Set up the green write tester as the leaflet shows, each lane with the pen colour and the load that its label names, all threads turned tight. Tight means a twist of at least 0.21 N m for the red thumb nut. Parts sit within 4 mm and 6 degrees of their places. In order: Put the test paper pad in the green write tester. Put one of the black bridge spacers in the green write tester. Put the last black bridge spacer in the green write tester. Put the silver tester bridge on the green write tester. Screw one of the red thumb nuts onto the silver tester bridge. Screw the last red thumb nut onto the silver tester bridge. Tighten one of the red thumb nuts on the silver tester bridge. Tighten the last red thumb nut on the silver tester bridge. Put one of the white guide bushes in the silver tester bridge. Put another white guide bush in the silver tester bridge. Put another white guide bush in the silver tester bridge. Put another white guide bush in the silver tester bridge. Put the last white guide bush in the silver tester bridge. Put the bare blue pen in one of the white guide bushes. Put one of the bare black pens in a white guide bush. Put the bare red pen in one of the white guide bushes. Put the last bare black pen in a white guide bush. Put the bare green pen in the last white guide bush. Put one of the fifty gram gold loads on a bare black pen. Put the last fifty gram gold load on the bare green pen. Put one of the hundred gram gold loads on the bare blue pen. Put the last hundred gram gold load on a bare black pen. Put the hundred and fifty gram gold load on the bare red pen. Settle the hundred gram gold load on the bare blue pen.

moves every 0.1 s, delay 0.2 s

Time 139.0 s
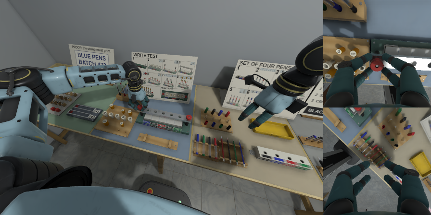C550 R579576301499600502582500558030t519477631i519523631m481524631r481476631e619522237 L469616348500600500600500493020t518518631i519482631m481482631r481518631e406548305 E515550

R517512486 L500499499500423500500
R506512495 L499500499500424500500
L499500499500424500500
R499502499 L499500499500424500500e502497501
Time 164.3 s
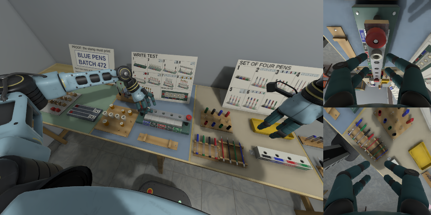C550 R589577294500600500582500558030t519477631i519523631m481524631r481477631e624529226 L483614345548587486525502597039t519527631i519472631m481473631r481527631e401551302 E515550

L457479497501500500500
L443486496
L435495495
L432500495500500500500
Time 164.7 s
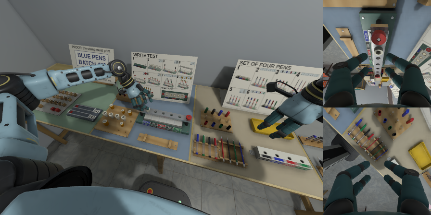C550 R589577294500600500582500558030t519477631i519523631m481524631r481477631e624529226 L477607344548587487524501597039t519527631i519472631m481473631r481527631e397549298 E515550

L432505495500500500500
L432510496
L439520496500500500500
L449531496
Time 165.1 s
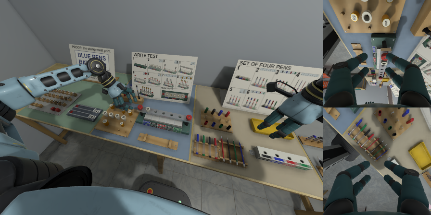C550 R589577295500600500582500557030t519477631i519523631m481524631r481477631e624529226 L456606343549587488524500597039t519527631i519472631m481473631r481527631e387551286 E515550

L465536497
L481534498
L492524499
hold
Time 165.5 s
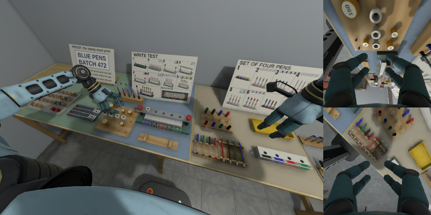C550 R590577295500600500582500558030t519477631i519523631m481524631r481477631e624529227 L438614342549586488524500597039t519527631i519472631m481473631r481527631e383553279 E515550

L499504499501500500500
L500501498
hold
hold
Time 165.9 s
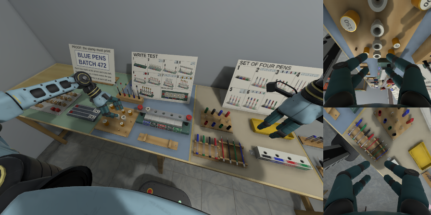C550 R589577295500600500582500558030t519477631i519523631m481524631r481477631e624529226 L436620342549586488524500597039t519527631i519472631m481473631r481527631e383553279 E515550

L501507499500500501500
L501515500
L501521500
L500521499
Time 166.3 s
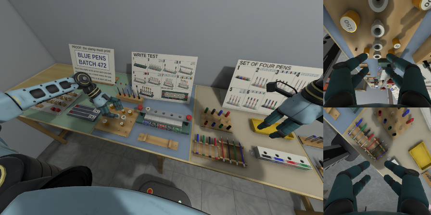C550 R589577295500600500582500558030t519477631i519523631m481524631r481477631e624529226 L436621342549586488524500597039t519527631i519472631m481473631r481527631e383553279 E515550

L500515499e502500505
Le501498504
L500502499
hold
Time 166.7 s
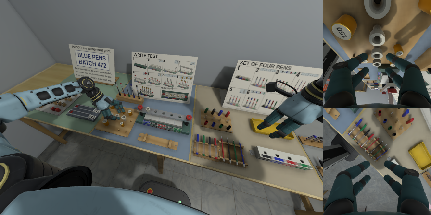C550 R589577295500600500582500558030t519477631i519523631m481524631r481477631e624529226 L436628342548587487524500597039t519527631i519472631m481473631r481527631e384554281 E515550

hold
hold
hold
Lt500488500i500513500m500512500r500488500
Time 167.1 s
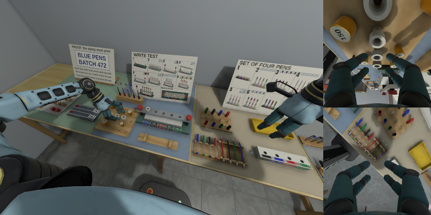C550 R589577295500600500582500558030t519477631i519523631m481524631r481477631e624529226 L436629342548587488524500597039t519527631i519472631m481473631r481527631e385554281 E515550

hold
Lt500488500i500513500m500512500r500488500
Lt500499500i500502499m500506500r500495500
Li500501499m500505500r500495500
Lt500495498i500509497m500504498r500497499
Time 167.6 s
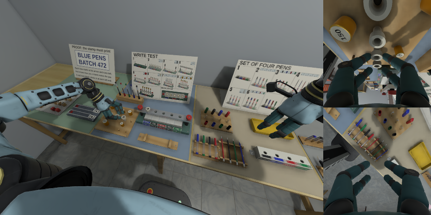C550 R589577295500600500582500558030t519477631i519523631m481524631r481477631e624529226 L436628342548587488524500597021t519518632i519480632m481483631r481517631e385554281 E515550

Lt500490497i500515495m500509496r500491496
Lt500486495i500520492m500514493r500487493
L501495499i500520492r500488494
L501486499r500493497
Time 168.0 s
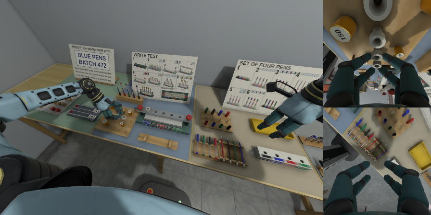C550 R589577295500600500582500558030t519477631i519523631m481524631r481477631e624529226 L436629342548587488524500597020t519517631i519481632m481489630r481512630e385554281 E515550

L500475499m500506497
L500466498501500500500
L503456498502500500500
L509446497503501499500
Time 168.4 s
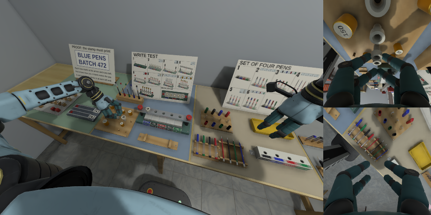C550 R589577295500600500582500558030t519477631i519523631m481524631r481477631e624529226 L436625342548587488524500597019t519516631i519481631m481494627r481507628e384553280 E515550

L521443497504501499500
L536449496505501498500
L551462496505500498500
L561477495506500498500
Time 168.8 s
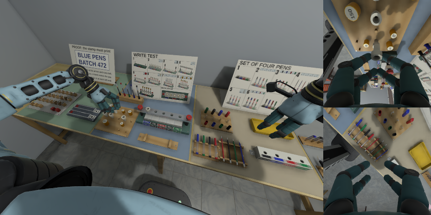C550 R589577295500600500582500558030t519477631i519523631m481524631r481477631e624529227 L439609342549587491524497597019t519516631i519481631m481494627r481507628e382552277 E515550

L567488495506500498500
L569494494506500498500e517492527
L570496494506500497500
L570498495506500497500
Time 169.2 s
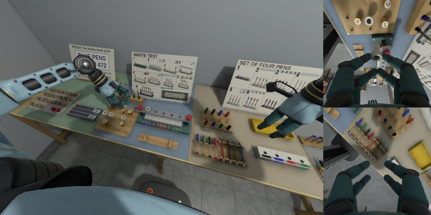C550 R589577295500600500582500558030t519477631i519523631m481524631r481477631e624529227 L457599341549587496524490596019t519516631i519481631m481494627r481507628e384550281 E515550

L568502495506500498500
L565508495505500498500
L552515496504500498500
L534520497503500498500
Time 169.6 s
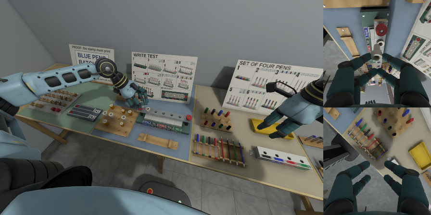C550 R589577295500600500582500558030t519477631i519523631m481524631r481477631e624529227 L480599340551586502524484596019t519516631i519481631m481494627r481507628e392548292 E515550

L517519498
hold
hold
hold
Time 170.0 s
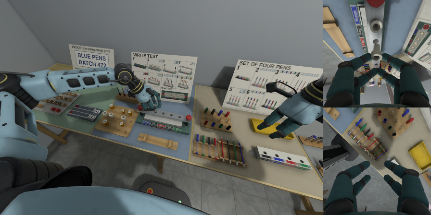C550 R589577294500600500582500558030t519477631i519523631m481524631r481477631e624529226 L494604339552585505525480595019t519516631i519481631m481494627r481507628e398548299 E515550

hold
L500501499
L500502500
L500504501
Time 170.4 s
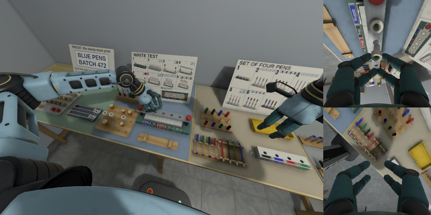C550 R589577295500600500582500558030t519477631i519523631m481524631r481477631e624529226 L494606339552585505524479595019t519516631i519481631m481494627r481507628e399549300 E515550

L500506501499500500500e504497503
L500507501e502498502
L499507500
L499505499
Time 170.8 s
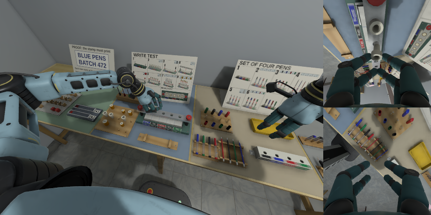C550 R589577295500600500582500558030t519477631i519523631m481524631r481477631e624529226 L494607340552585505524480595019t519516631i519481631m481494627r481507628e399549300 E515550

L499503497
L499502497498500501500
L500502499496500502500
L501502502492500502500
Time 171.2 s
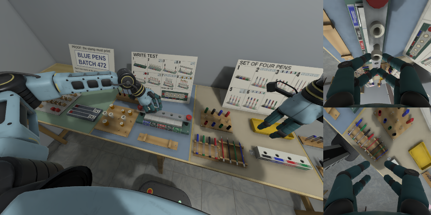C550 R589577295500600500582500558030t519477631i519523631m481524631r481477631e624529226 L494609340552585504524480595019t519516631i519481631m481494627r481507628e400548300 E515550

L501502505489500503500
L501502505487500503500
L502503505487500503500
L501505504490500502500
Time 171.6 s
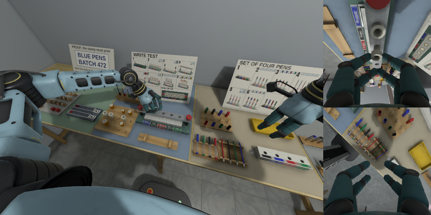C550 R589577295500600500582500558030t519477631i519523631m481524631r481477631e624529226 L494610340550586496525490596019t519516631i519481631m481494627r481507628e402549302 E515550

L501506502
L500506501
L499507499
L499507499
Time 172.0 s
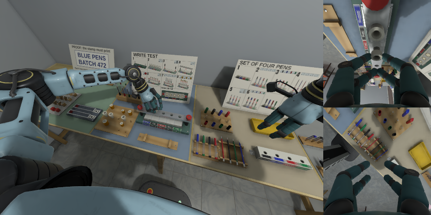C550 R589577294500600500582500558030t519477631i519523631m481524631r481477631e624529226 L495611342548587487525501597019t519516631i519481631m481494627r481507628e406549305 E515550

L499507499
L500505500
hold
hold
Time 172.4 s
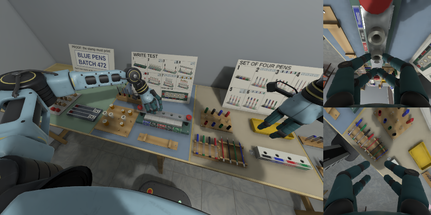C550 R589577294500600500582500558030t519477631i519523631m481524631r481477631e624529226 L495614342548587487525501597019t519516631i519481631m481494627r481507628e407550306 E515550

hold
Lt500492497i500513496m500504498r500496498
Lt500498499i500503499m500501499r500499499
Lt500502500i500498500m500498500r500502500
Lt500504500i500497500m500497500r500504500
